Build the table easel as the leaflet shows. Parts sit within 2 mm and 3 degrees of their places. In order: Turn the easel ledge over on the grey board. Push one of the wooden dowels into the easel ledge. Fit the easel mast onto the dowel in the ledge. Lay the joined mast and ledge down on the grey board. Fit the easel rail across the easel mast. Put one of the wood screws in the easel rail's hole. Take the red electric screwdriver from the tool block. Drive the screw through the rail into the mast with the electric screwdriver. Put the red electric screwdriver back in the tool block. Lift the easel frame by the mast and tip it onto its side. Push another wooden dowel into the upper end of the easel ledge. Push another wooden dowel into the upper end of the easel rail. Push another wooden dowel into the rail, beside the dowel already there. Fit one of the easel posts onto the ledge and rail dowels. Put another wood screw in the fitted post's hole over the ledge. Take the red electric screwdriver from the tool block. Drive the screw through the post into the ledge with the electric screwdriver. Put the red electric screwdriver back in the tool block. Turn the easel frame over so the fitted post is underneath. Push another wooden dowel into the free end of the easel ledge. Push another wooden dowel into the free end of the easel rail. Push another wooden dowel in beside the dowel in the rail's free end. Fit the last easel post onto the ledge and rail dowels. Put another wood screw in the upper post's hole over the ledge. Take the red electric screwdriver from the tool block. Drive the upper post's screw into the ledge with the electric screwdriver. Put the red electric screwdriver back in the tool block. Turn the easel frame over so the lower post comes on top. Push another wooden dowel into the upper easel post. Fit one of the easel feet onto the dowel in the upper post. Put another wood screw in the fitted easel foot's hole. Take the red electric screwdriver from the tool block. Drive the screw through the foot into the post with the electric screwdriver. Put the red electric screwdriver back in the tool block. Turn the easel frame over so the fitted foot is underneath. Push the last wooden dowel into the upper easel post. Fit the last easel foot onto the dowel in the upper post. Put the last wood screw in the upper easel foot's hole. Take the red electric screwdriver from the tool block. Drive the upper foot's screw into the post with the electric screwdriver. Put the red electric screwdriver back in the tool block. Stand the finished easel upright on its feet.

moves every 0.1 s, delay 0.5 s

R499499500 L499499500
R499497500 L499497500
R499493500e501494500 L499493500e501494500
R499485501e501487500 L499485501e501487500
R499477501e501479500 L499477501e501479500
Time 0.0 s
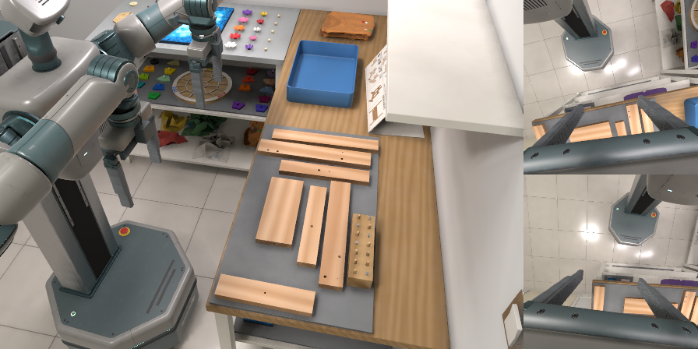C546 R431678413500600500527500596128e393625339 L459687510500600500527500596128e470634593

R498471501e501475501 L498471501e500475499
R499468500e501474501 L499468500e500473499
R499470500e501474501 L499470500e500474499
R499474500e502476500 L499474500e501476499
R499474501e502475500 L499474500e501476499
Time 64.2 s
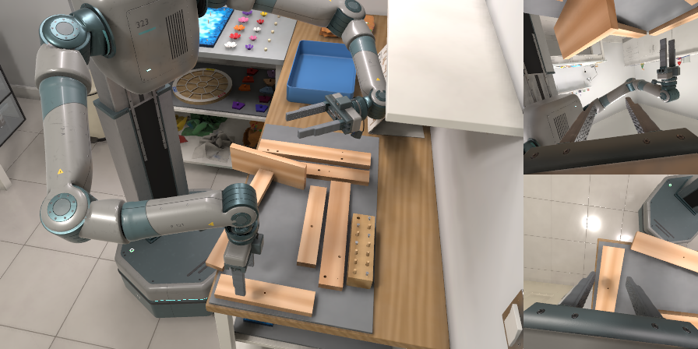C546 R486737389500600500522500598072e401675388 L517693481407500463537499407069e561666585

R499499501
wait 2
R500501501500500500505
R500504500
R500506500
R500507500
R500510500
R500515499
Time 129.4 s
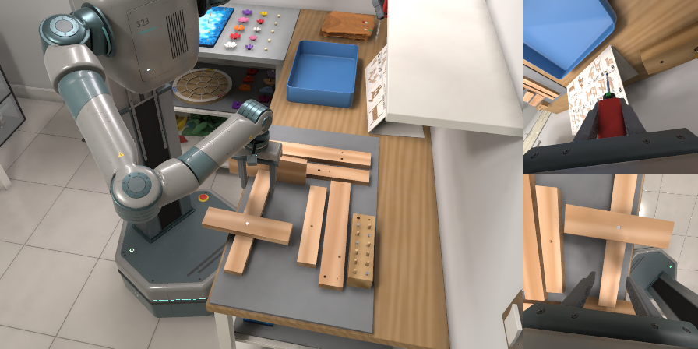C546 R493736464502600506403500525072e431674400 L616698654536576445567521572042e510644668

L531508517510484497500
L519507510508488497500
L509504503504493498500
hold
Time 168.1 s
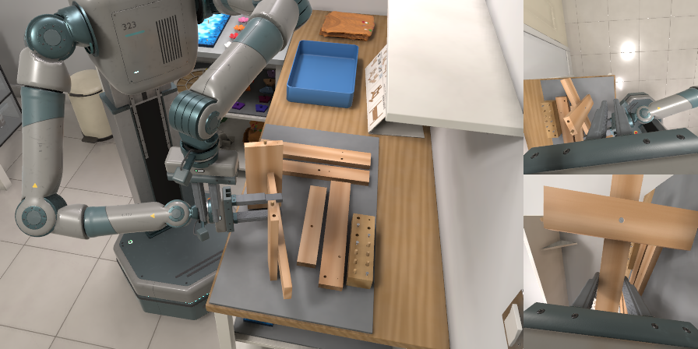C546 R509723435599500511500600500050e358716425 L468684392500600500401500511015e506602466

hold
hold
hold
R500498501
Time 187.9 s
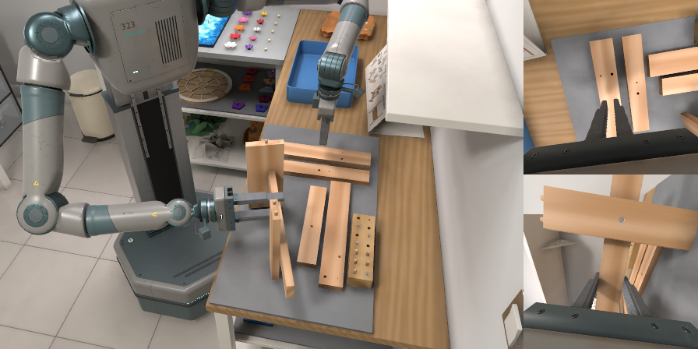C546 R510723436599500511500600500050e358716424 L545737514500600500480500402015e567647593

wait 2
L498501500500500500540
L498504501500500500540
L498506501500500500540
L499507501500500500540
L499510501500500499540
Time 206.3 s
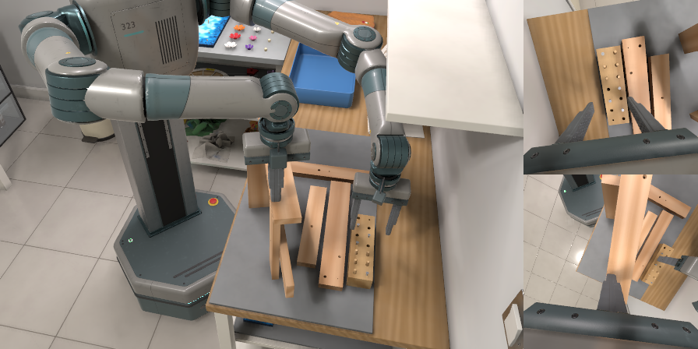C546 R504686409501600500599499511000e419610404 L567734425499600499402500519080e559651509

hold
hold
L500502499501500500460
R498518501 L500504500501500500460
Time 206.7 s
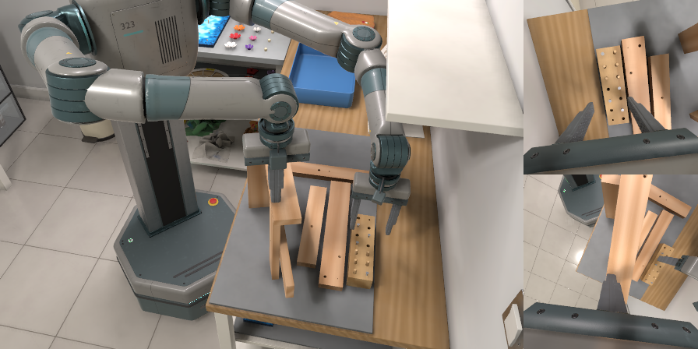C546 R504687409501600501599499511000e419611404 L567734425499600499402500519080e559651509

L500506500500500500460
L501507501500500499470
L501509501
L501511500501500499500
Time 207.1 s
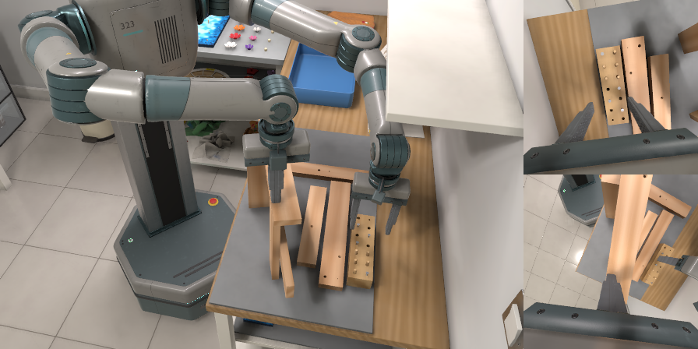C546 R504687409501600501599499511000e419611404 L567735425499600499402500519078e559651509

L500513500
L500514500
L499510500
hold
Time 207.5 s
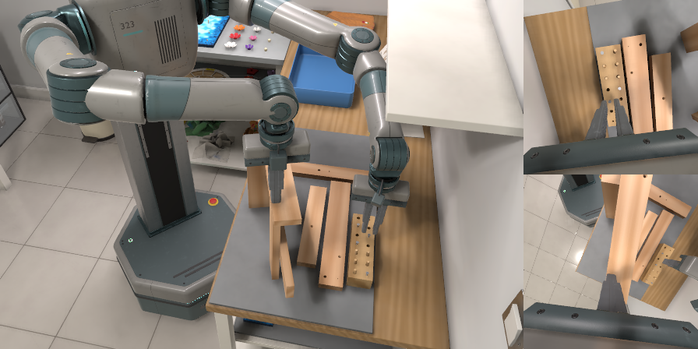C546 R504687409501600501599499511000e419611404 L567737425500600500402500520016e559652508

hold
hold
hold
hold
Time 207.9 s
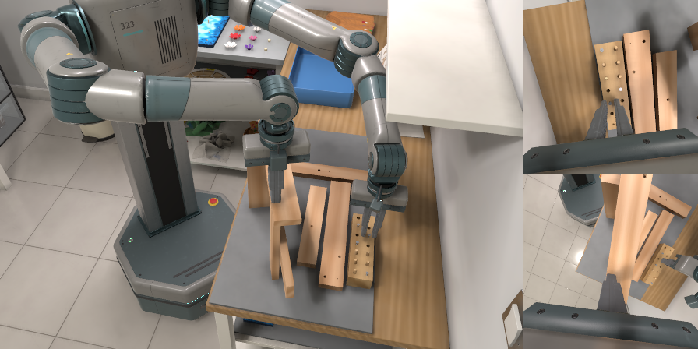C546 R504687409500600501599499511000e419611404 L567742426500600500402500519016e558655508

L501501499
L501501498
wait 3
L500500500500500500483
hold
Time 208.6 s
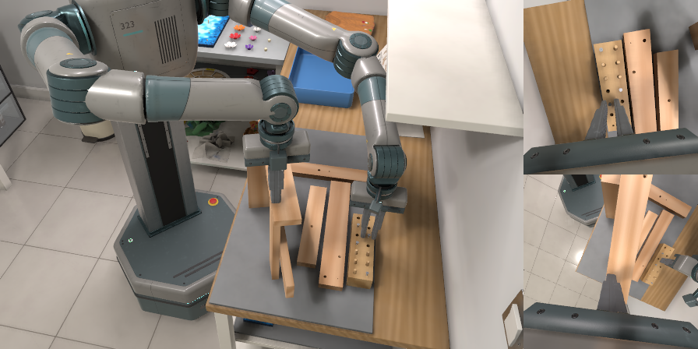C546 R504687409501600501599499511000e419611404 L567742426500600500402500519016e557655507

hold
hold
R498514501 L499496500
R498498501500500500500 L499476499
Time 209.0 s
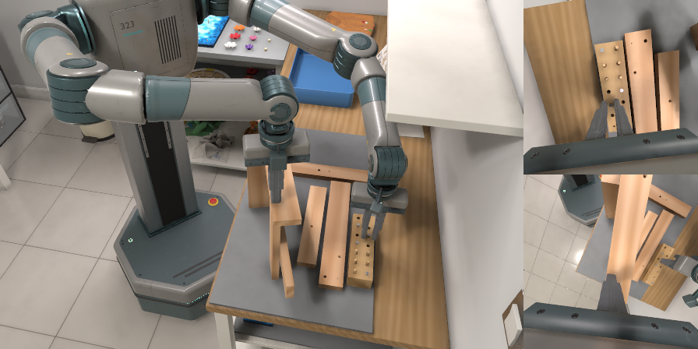C546 R504687409501600501599499511000e419611404 L567742425500600500402500519007e557655507

R497480501501501500500 L499455500502500499500
R495469505509509499500 L495451502512503497500
R492464510517517499500 L488459508523507493500
R488478514524524500500 L477467510532510491500
R486493514526526501500 L470468510535511489500
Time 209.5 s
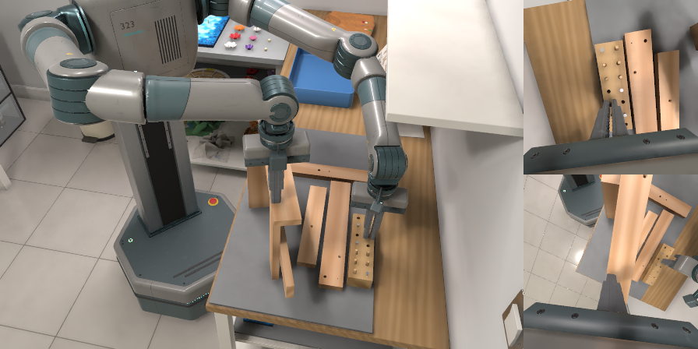C546 R504687409500600501599500511000e419611404 L568741425500600500402500519006e558654508

R486504515527526501500e480526484 L464463512534509489500
R486509516527526501500 L459457515531508489500e447478446
R486513518527525501500 L457452518525506490500e458467460
R485515519528525501500 L456449521519503491500
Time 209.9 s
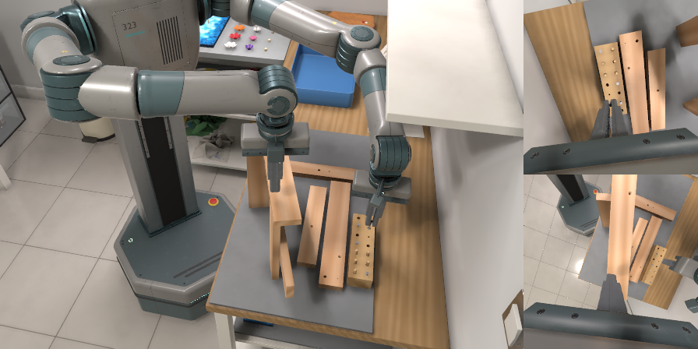C546 R503678411502599516600499494000e416610402 L565726427506598520403501526006e552645497

R485518519528525501500 L457450524512500493500
R486520517528526502500 L459452526506497495500e489441498
R487522516527526502500 L460454529500495498500e498434508
R486522516527525502500 L461454531494492499500e506433519
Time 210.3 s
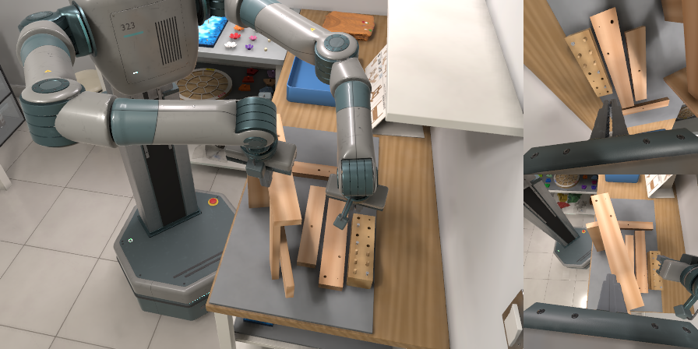C546 R498680416510589545593508465000e406619395 L552713431521582553407501536006e537637479

R485523516528525502500 L460456534488490501500
R487523516528525502500 L462458535484488502500
R488524514528525502500 L462460535481487504500
R489524512527525502500e452548506 L462462535478485505500
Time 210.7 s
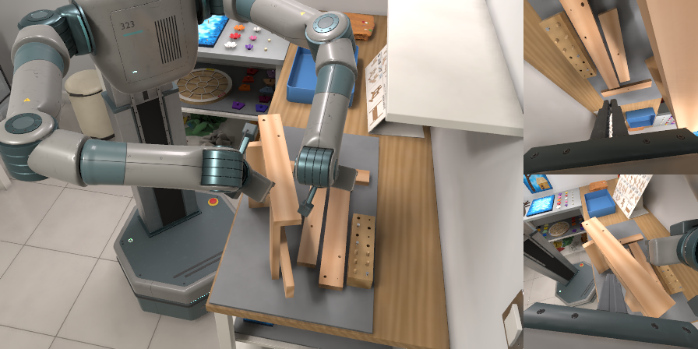C546 R493687422525570566578526443000e392634390 L538696438527575560407505536006e534618478

R489525511527525502500e454546509 L461465534474484506500
R489524511527526502500 L461469532471483507500
R490525511528526503500 L465477527470483508500e533487568
R491524510528525503500 L471485521472484508500
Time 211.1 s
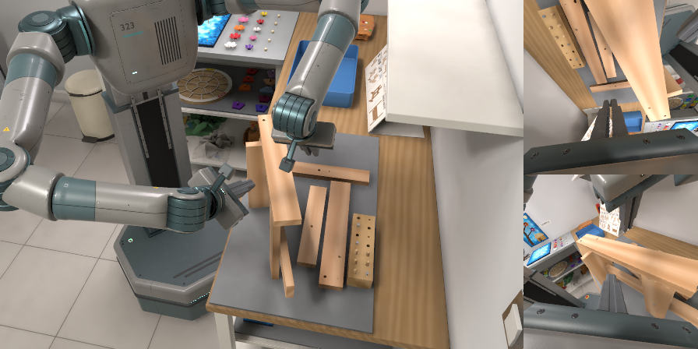C546 R489695427545548576558548435000e374650388 L525682449520585549403509523006e542600492

R493525508527525503500 L480498512478487507500
R495525506527525503500 L489508505485492505500
R496524505527526503500 L495510501493496503500
R498523505527526503500
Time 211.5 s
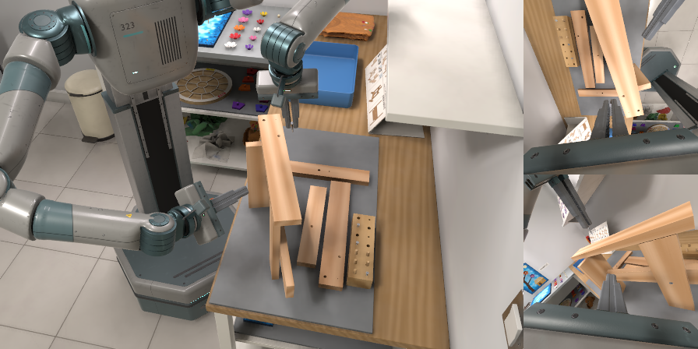C546 R485704430567525570537571440000e358666391 L512671460508597521400508502006e553589515

R502521504527526503500 L498501500
R507519504527526503500
R515516503526525503500
R522513503523523503500
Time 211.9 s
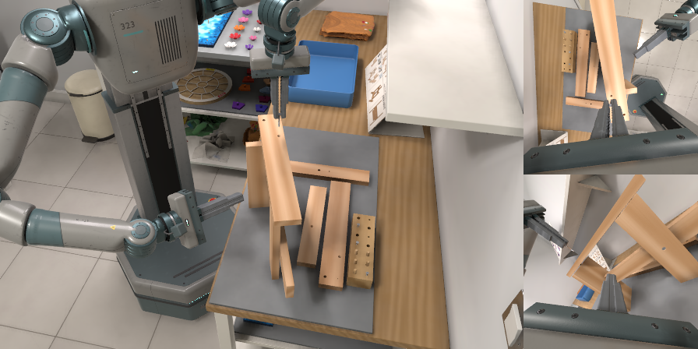C546 R483713433585508553517589458000e344683401 L507672463501600501401501490006e559591527

R528507502516516502500
R529503503509509501500
R522500501 L500500501
hold
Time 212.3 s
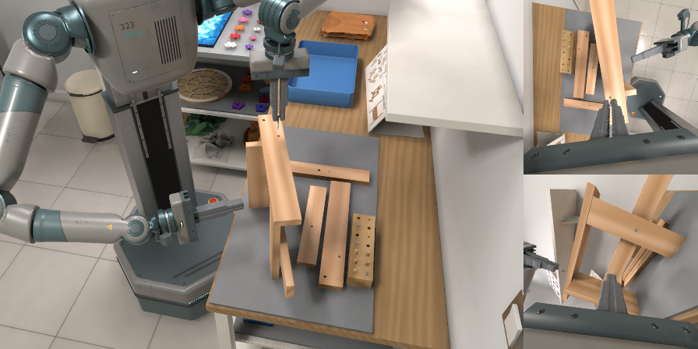C546 R485720434597500526504599486000e337702416 L507672462500600501401501489006e559591527

R503498501500501500500
hold
hold
R499499501
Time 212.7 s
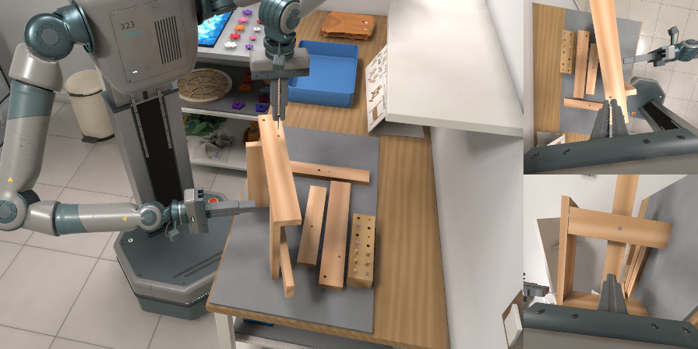C546 R494722434599499511501600500000e343714425 L507672462500600501401501489006e559591527

hold
hold
hold
hold
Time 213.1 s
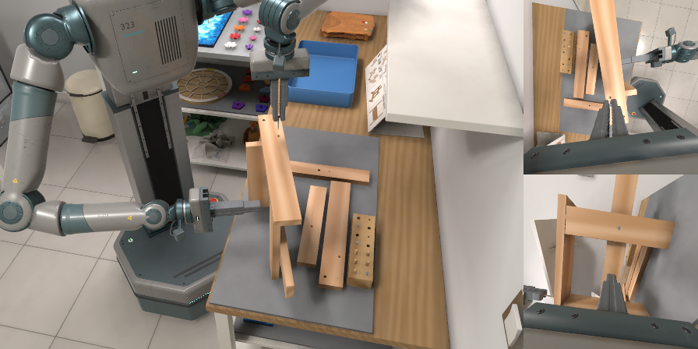C546 R495722434599499511501600500000e343714426 L507672463501600501401501489006e559591527

R500500501 L499499502
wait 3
R502499501500500500540
R504500501500500500540
R506500501500500500540
R507500501500500500532
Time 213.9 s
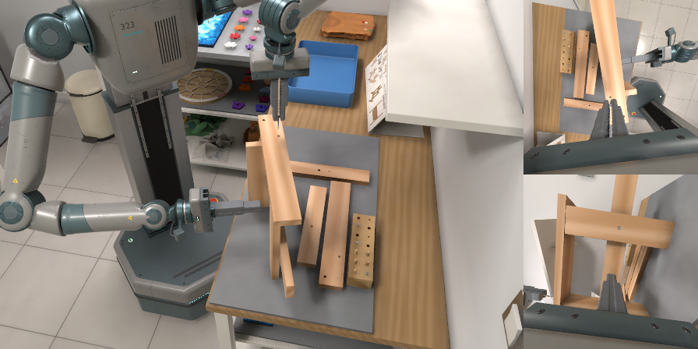C546 R495722434599499511501600500000e344714426 L507672463500600501401501489006e559591527

R511500501
R515500502499500501500
R522500503
R527500503
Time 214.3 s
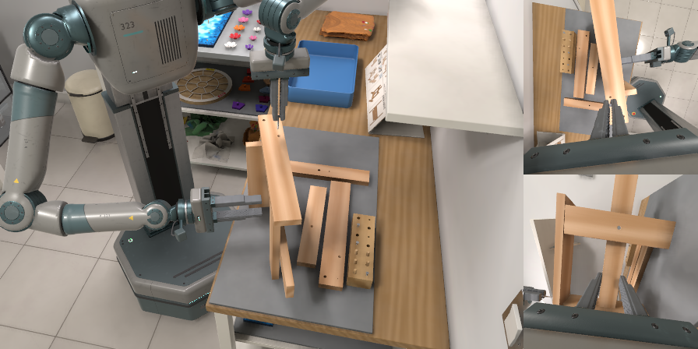C546 R497722434599499511501600500053e345715426 L507672463501600501401501489006e559591527

R528500504
R523500503
R514498502
hold
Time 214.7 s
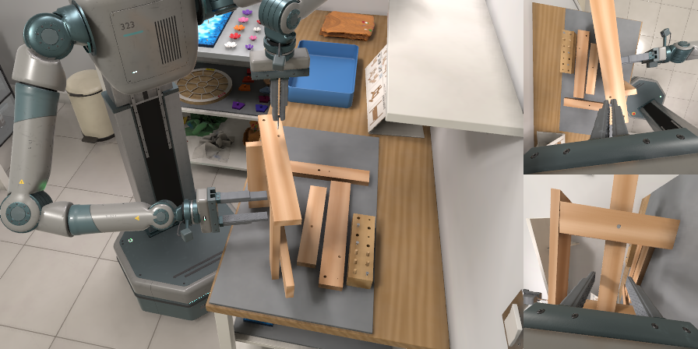C546 R502723435599500511500600500072e350715425 L507672463501600501401501489006e559591527

hold
hold
L499499501
R499500501500500500460
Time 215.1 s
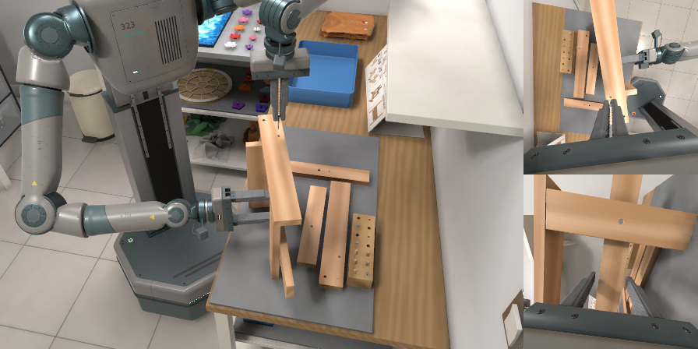C546 R510723436599500511500600500072e358716425 L507672463500600501401501489006e559591527

R499500501500500500460
R499499501500500500460
R499500501500500500490
R499500501500500500490
R499500501500500500490
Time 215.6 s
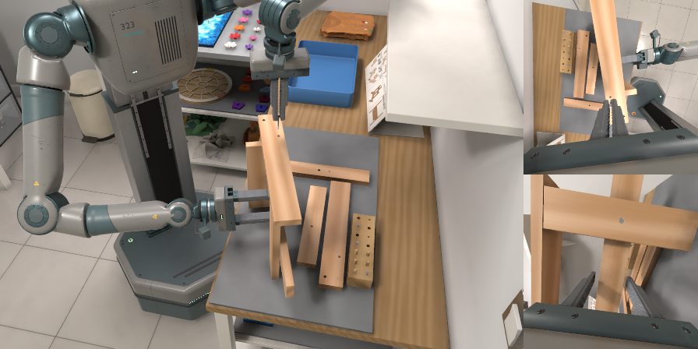C546 R510723436599500511500600500069e359716425 L507672463500600501401501489006e559591527

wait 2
L499500501
L500505501499500500500
L501511502
L501514502
L501514502499500499500
L500512501
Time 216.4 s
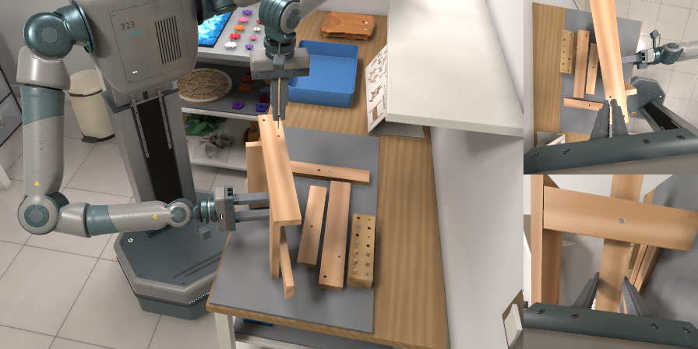C546 R510723436599500511500600500050e359716425 L507672463500600501401501489006e559591527

L500512501
L499512501
L499512501
L499512501
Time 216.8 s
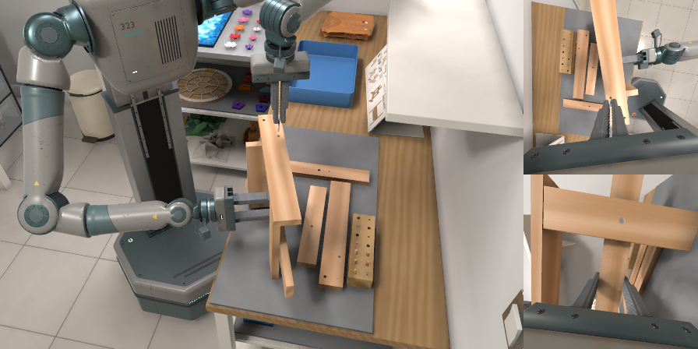C546 R510723436599500511500600500050e359716425 L507676463501600500401500489006e560594527

L499511501
L499508501
hold
hold
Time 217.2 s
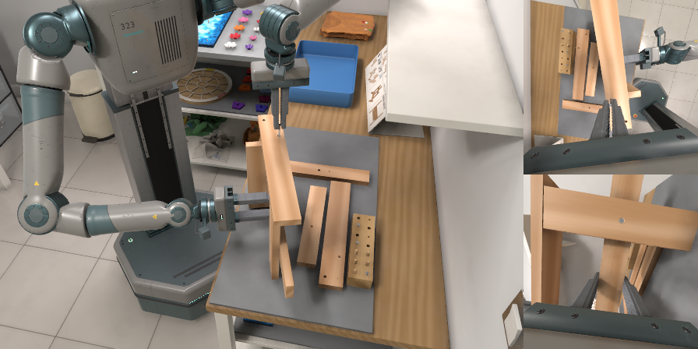C546 R510723436599500511500600500050e359716425 L507680463501600499401501489006e561596527

hold
hold
L499502501500500501540
L499501501500500501540
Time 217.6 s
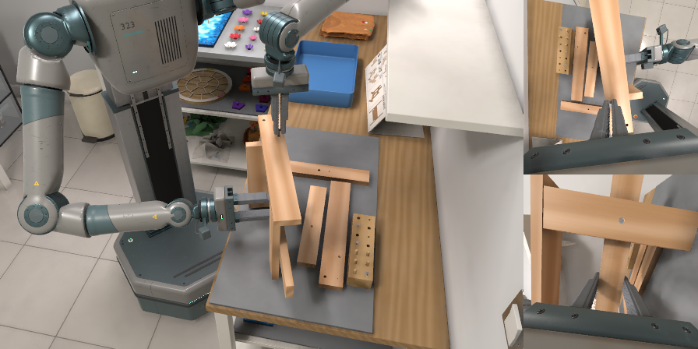C546 R510723436599500511500600500050e359716425 L507683463502600499401501489006e561597526

L500499501500500500540
L499495501500500500520
L499487501
L499479500499500500500e497488505
L499473501
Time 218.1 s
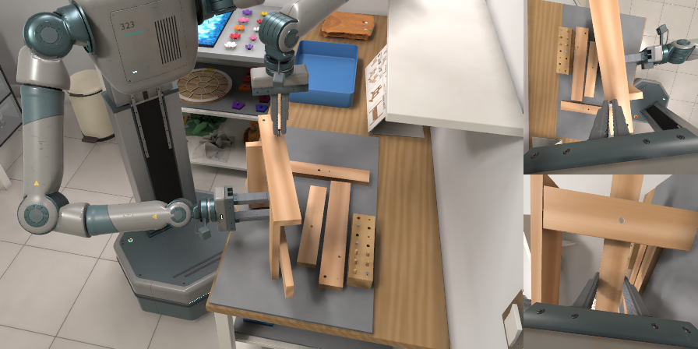C546 R510723436599500511500600500050e359716425 L507684463501600499401501489039e561598526

L499474501
L499482501
L499491501501500500500
hold
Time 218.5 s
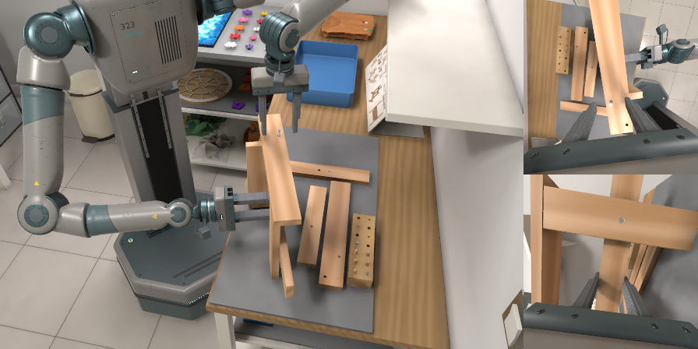C546 R510723436599500511500600500050e359716425 L507682463501600499401501489066e561596527

hold
hold
R499500500
R498500498 B500501501
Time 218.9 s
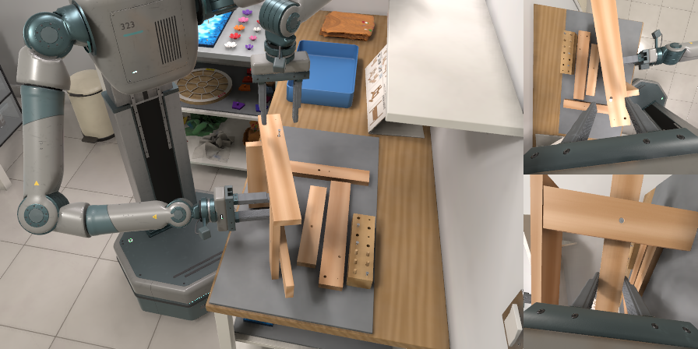C546 R510723436599500511500600500050e359716425 L507674463501600498401501489066e560593529

R495500494500501500500 B499502504
R492500490 B497503507
R488500485500502500500 B496505511
R485500482500503500500 L500499501 B496506513
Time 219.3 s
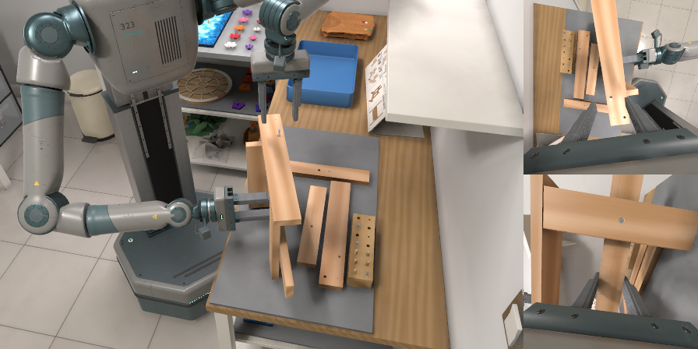C546 R510723436599500511500600500050e359716425 L507674463501600499401501489066e560592528

R482500479500504500500 B495508516
R480500476500504500500 B494509518
R477500473500505500500 B493510521
R475500471500505500500 B493510522
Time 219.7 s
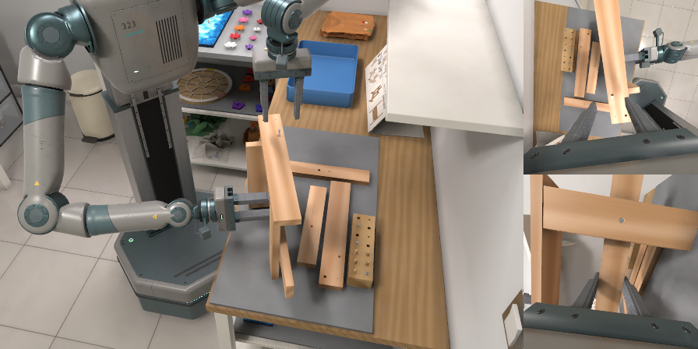C546 R510723436599500511500600500050e359716425 L509674467501600499401501487066e561592533

R474500470500505500500 B492510523
R473500468500505500500 B492510523
R472500467500505500500 B492511524
R472500468500505500500 B493511523
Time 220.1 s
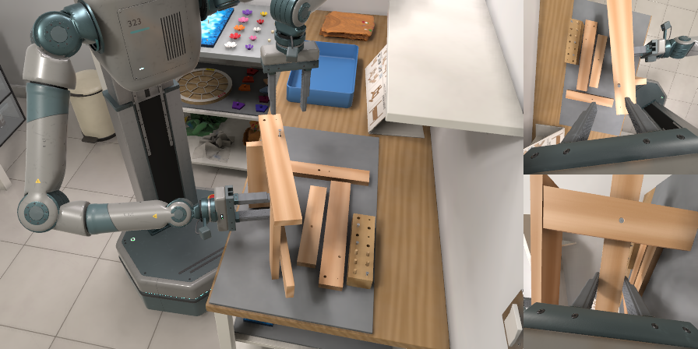C546 R511723436599500511500600500050e359715427 L515674476501600499402501482066e562592545

R473500469500505500500 B493510522
R475500471500505500500 B493509521
R476500472500505500500 B493509520
R478500475500504500500 B494508517
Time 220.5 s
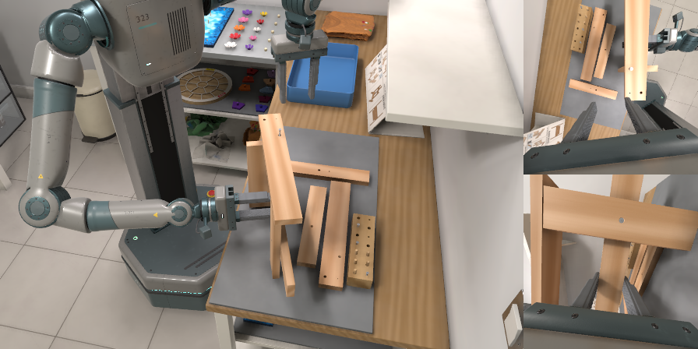C546 R511723437599500511500600500050e359713429 L521674488501600499403501476066e564592560

R481500479500504500500 B495507514
R484500482 B497505512
R487500486500503500500 B498504509
R491500490 B498503506
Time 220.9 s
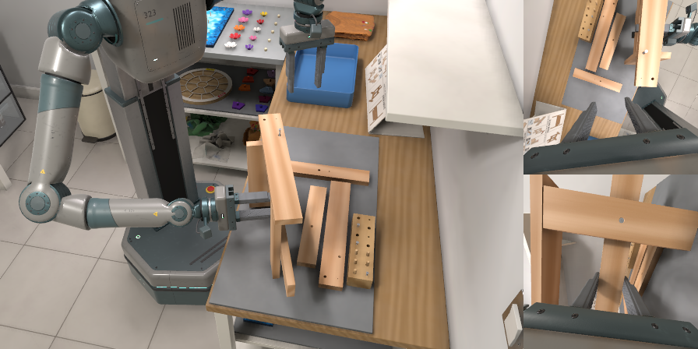C546 R511723437599500511500600500050e359711431 L526674500501600499405501470066e564593575

R494500493
hold
hold
hold
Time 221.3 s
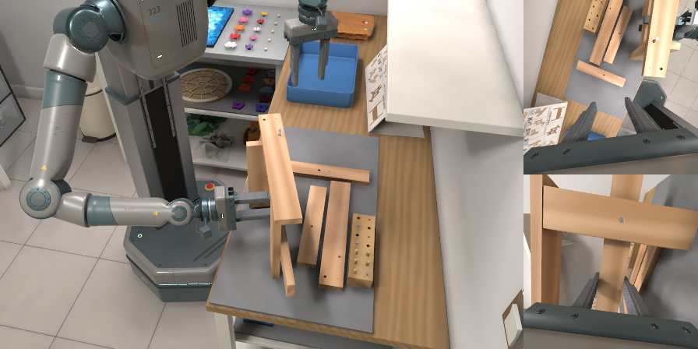C546 R511723437599500511500600500050e359710432 L528674508501600499406501466066e564593583

hold
hold
R499499501
L501501506499497502500
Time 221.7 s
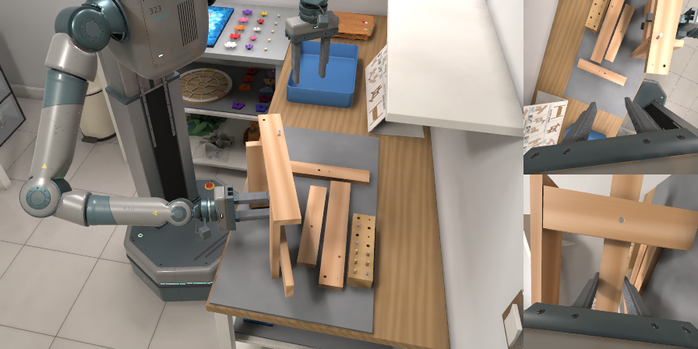C546 R510723436599500511500600500050e359710432 L528674509501600499406501466066e564593584

L507505518495490506500
L514509533492481511500
L519513544489474515500
L520516549489470517500
L520519549490468518500
L520519548492467518500e483546593
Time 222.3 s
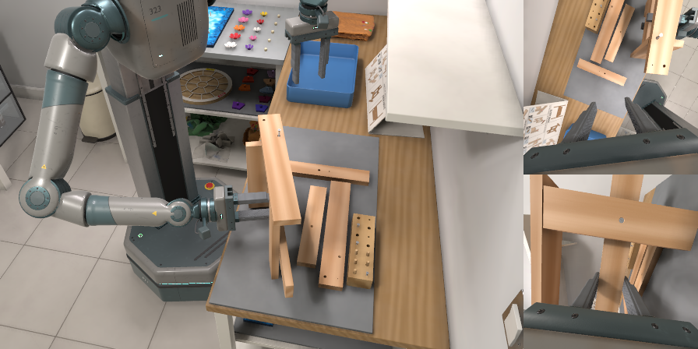C546 R510723436599500510500600500050e359710433 L529674509500600499407500464066e565594588

L521519548494467518500e475543588
L522518549495467517500
L523518549496466517500
L524517549496466516500
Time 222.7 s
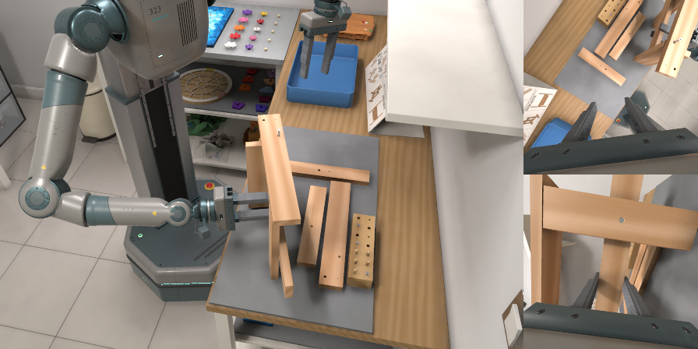C546 R510723436599500510500600500050e359710432 L535679523485598484423479439066e566609620

L525516550497465515500
L526515550498465515500
L527514551499465515500
L528513551500465514500
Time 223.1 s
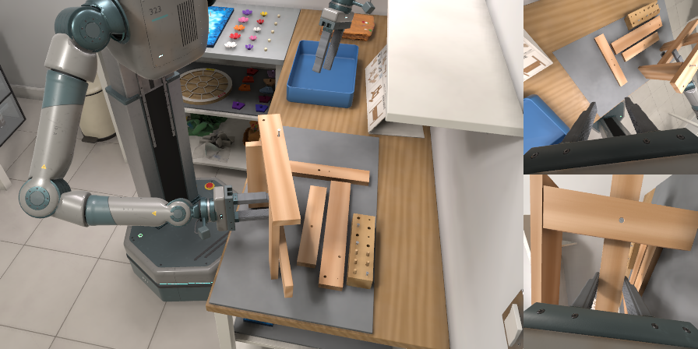C546 R510723436599500510500600500050e359710432 L542686540475591468459460418066e555625650

L530512552500465514500e451528538
L531511552500464513500e453525532
L532509553500464513500e455523527
L533508554500464512500e458517523
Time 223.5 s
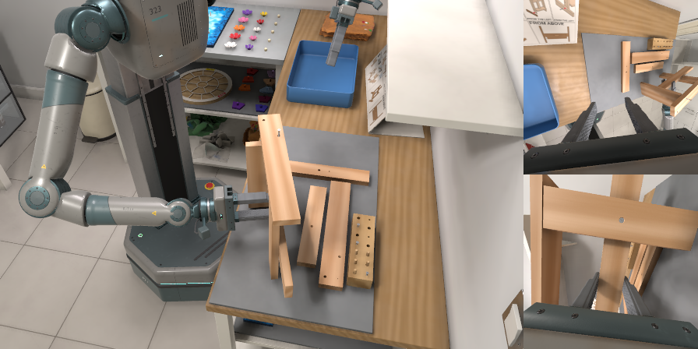C546 R510723436599500510500600500050e359710432 L551692558475584453505452412066e537638671

L534506555500464511500e461514519
L535505556500464511500e465511516
L536504557500463511500e469508513
L536502558500463510500e472505511
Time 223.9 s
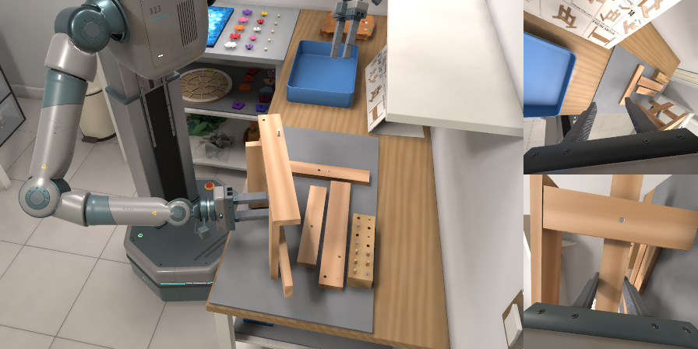C546 R510723436599500510500600500050e359710432 L562696576483580442548456424066e520647683

L537501559500464509500e475502510
L537500560500464509500e480499508
L537499560500464509500e485498506
L537498560499464508500e488496505
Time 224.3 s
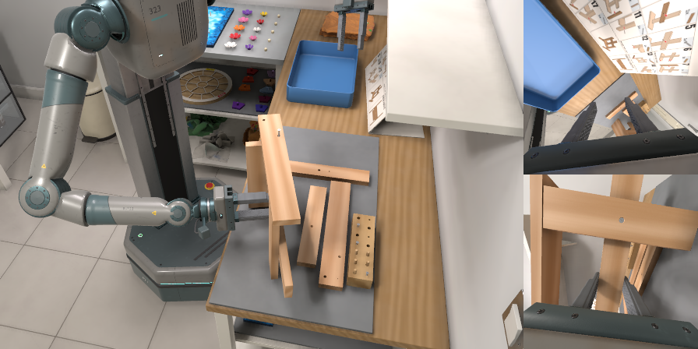C546 R510723436599500510500600500050e359710433 L574698595498578438581465453066e507652689

L537497561499465507500e491495504
L537496561499466506500e494494503
L537495561499466506500e497493502
L536496562499466506500e501491501
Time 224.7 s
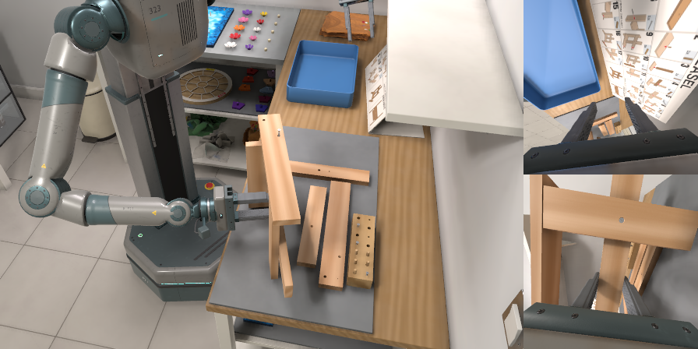C546 R510723436599500510500600500050e359710432 L587699616515578440597476493066e499652692

L536497562498466505500e504492500
L536498563498466505500e506491499
L536499563498465504500e510490498
L535501561498465504500e512489497
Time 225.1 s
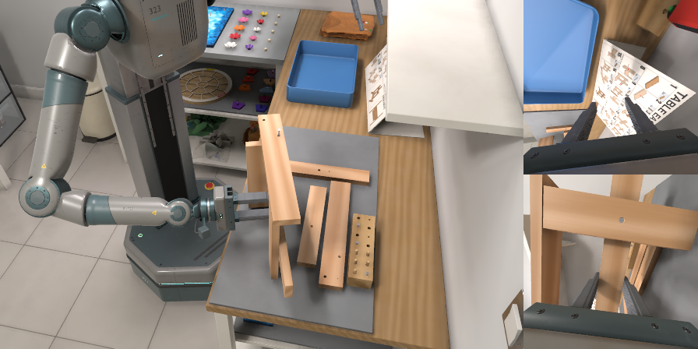C546 R510723436599500510500600500050e359710432 L600699637532580448593485534066e497651693

L533506555497465504500e514490496
L530511544497468503500e518494494
L526516527498476502500
L519516512499485501500
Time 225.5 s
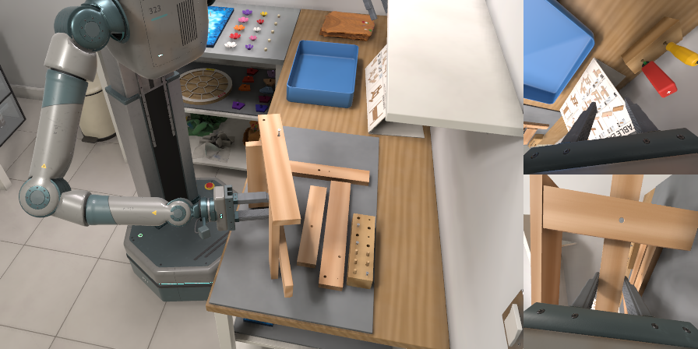C546 R510723436599500510500600500050e359710432 L612698659544581461572493569066e499648693

L510511503500493500500
L503504500
R499499500
hold
